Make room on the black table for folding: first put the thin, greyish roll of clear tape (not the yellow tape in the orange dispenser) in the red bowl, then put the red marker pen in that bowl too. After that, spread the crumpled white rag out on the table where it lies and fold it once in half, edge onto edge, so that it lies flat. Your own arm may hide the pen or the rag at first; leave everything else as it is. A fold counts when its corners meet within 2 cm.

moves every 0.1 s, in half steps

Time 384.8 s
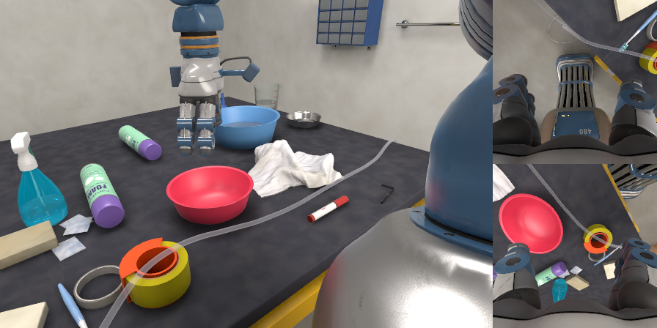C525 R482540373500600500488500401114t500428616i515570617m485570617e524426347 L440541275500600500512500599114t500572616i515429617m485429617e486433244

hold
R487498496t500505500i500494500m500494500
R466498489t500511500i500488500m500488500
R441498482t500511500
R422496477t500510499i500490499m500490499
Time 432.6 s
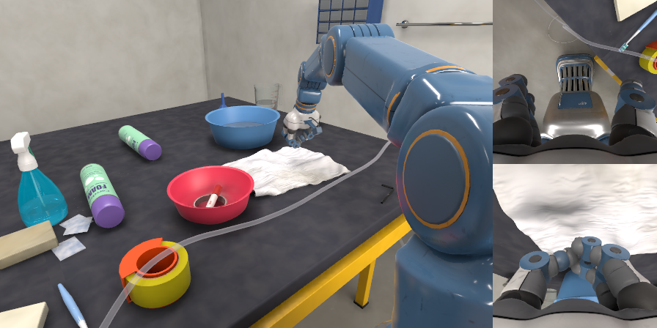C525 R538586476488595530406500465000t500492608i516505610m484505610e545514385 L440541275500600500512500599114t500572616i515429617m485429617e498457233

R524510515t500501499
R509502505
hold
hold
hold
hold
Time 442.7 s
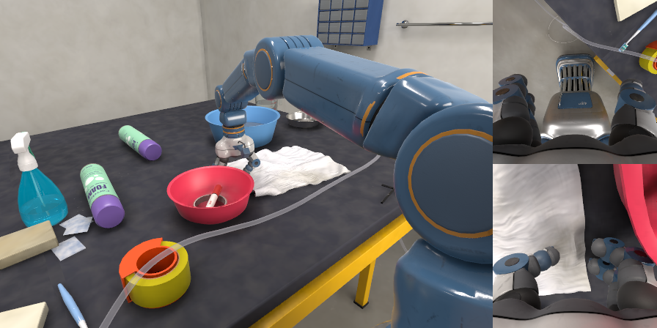C525 R490599447503600500406503466036t500470608i516529609m485529610e516517379 L440541275500600500512500599114t500572616i515429617m485429617e498457233

R500530500
R500518500
hold
hold
hold
Rt500504501i500495500m500495500
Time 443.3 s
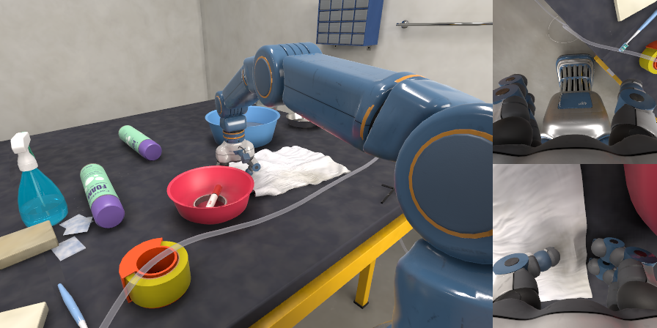C525 R490601447503600501406503467036t500470607i516529609m485529610e516520380 L440541275500600500512500599114t500572616i515429617m485429617e498457233

hold
Rt500503501m500495500
R498506498t500499500i500495500m500494500
Ri500495500m500494500
Rt500498500i500495500m500494500
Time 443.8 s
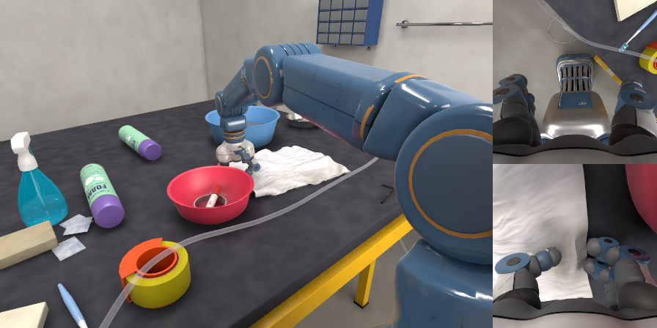C525 R490601447503600501406503467028t500472608i516523610m485522610e516520380 L440541275500600500512500599114t500572616i515429617m485429617e498457233

Ri500495499m500494499
Ri500495500m500494500
Ri500495500m500494500
Ri500495500m500495500
R500506498i500495500m500493503
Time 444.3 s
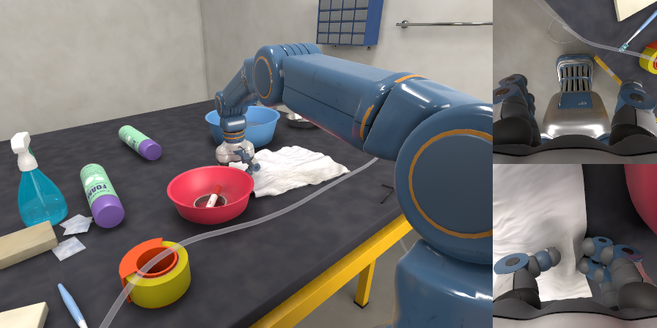C525 R490601447503600501406503467022t500471607i516517610m485515610e516520380 L440541275500600500512500599114t500572616i515429617m485429617e498457233

Ri500494502m500493502
Ri500494503m500493501
Ri500493501m500495499
Ri500494499m500496499
Ri500495499m500496498
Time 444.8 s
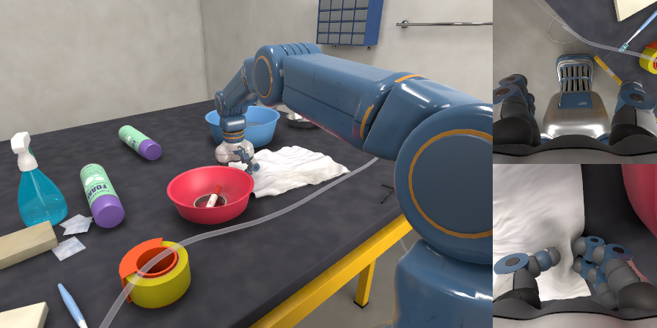C525 R490601447502600501406502466013t500471607i516508611m485506611e516520380 L440541275500600500512500599114t500572616i515429617m485429617e498457233

R502506500
Rm500497499
R502504500i500497499
Rt500501500i500499500m500499500
Rt500504499i500498498m500498498
Rt500506498i500496497m500496497
